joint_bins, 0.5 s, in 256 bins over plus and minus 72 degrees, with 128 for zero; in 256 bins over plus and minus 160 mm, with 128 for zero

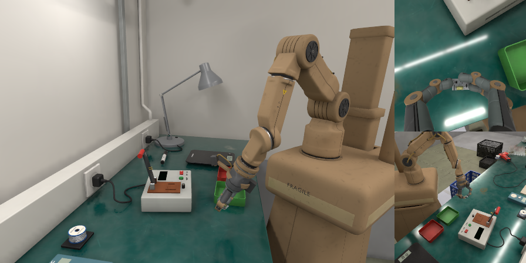R joints 1 46 119 103 -26 59, 375 -90 63, 20 -38 -90, -89 -46 0, 15, tips 0 -18 108, 10 4 109, -10 19 110. Torso joints 437. Camera 779 336 422, -58 -78 -25, -81 59 3

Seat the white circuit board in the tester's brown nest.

154 118 132 65 150 146 0 128 128 128 128 128 128 128 128 128 128
